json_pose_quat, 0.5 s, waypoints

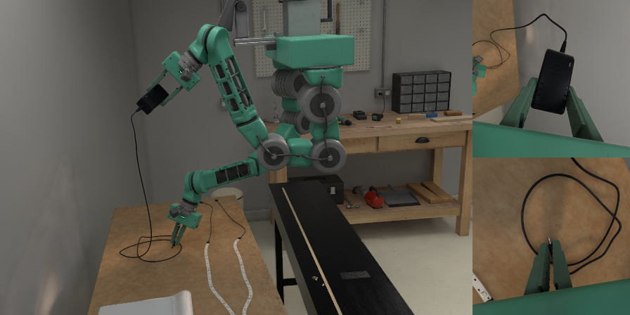R 492 67 880, 42 16 -89, 87 -34 35, 8. L 487 197 1433, 76 -8 -64, 64 -6 77, 48. Base. Camera 330 1610 1633, -5 -96 -28, -100 7 -6
{"right": {"position": [0.492, 0.067, 0.880], "rotation": [0.060, 0.788, 0.570, 0.225], "gripper": 0.008}, "left": {"position": [0.487, 0.197, 1.433], "rotation": [0.314, 0.671, 0.609, 0.283], "gripper": 0.048}, "base": [0.000, 0.000, 0.000]}

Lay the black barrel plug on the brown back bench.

{"right": {"position": [0.490, 0.068, 0.876], "rotation": [0.058, 0.788, 0.570, 0.224], "gripper": 0.000}, "left": {"position": [0.487, 0.197, 1.434], "rotation": [0.318, 0.668, 0.608, 0.289], "gripper": 0.039}}
